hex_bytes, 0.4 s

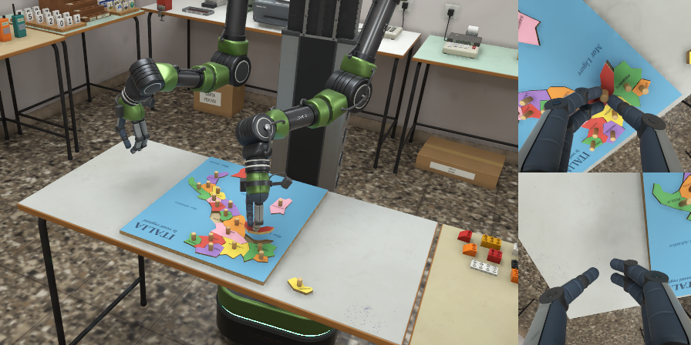R -321 695 1350, 0 100 0, 82 0 -57, 16, tips 0 -17 145, 12 16 147, -12 15 147. L 40 755 1081, 2 100 6, 15 5 -99, 4, tips 0 12 145, 12 -12 146, -12 -7 146. Base. Camera 828, 3 49 87, 100 -6 0

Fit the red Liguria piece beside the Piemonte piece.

80080080080080080085C8006BA8018009368058009467FF80E8079417EA79185BFC1800800800800800800800800800800800800
